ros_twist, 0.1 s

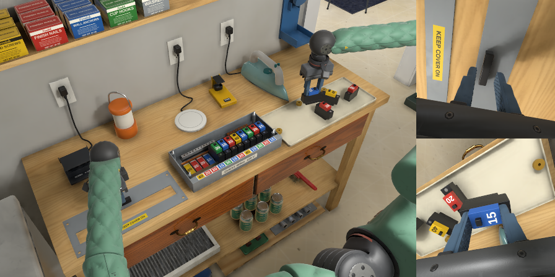R 648 -221 163, 0 0 -100, 29 96 0, 41. L 714 588 53, 0 0 -100, 100 -4 0, 28. Base. Camera -67 719 1066, 59 -37 -72, -56 -83 -3

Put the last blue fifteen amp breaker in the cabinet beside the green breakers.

right_twist: {linear: {x: 0.030, y: 0.290, z: 0.000}, angular: {x: -0.01, y: -0.01, z: 1.15}}
right_gripper: {position: 0.032}
left_twist: {linear: {x: -0.002, y: -0.003, z: 0.004}, angular: {x: 0.00, y: 0.00, z: 0.00}}
left_gripper: {position: 0.028}
cmd_vel: {linear: {x: 0.000, y: 0.000}, angular: {z: 0.00}}
